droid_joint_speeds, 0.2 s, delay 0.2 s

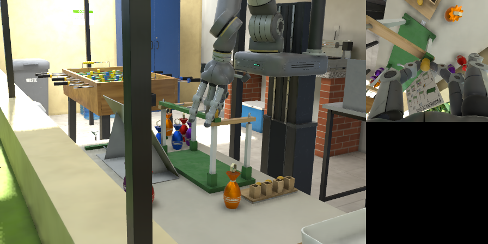R joints -26 32 13 118 -37 46 13, 439 230 282, 2 -18 -98, 84 54 -9, 16, tips 0 -25 176, 30 106 172, 0 14 178, -30 94 176. Torso joints 935. Base. Camera 1113 1334 551, -44 -87 -23, -89 45 1

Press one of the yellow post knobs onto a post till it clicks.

[-0.03, 0.10, -0.04, 0.00, -0.02, -0.11, 0.08, 0.89, 0.000, -0.031, 0.011, 0.000, -0.007, 0.007, 0.000, 0.035, 0.009, 0.000, 0.000, 0.000, 0.000, 0.000, 0.000, 0.00]
